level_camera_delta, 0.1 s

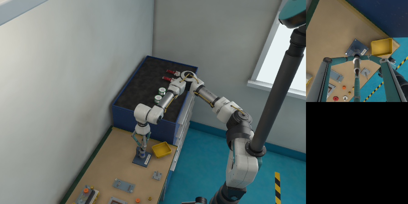R -18 1200 882, 1 100 0, 97 -1 -25, 21, tips 0 -17 199, 15 8 199, -15 9 199. Camera 1340, 3 69 73, 100 -4 0

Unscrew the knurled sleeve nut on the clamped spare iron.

R500500500500435500485t500511496i485491494m517493494
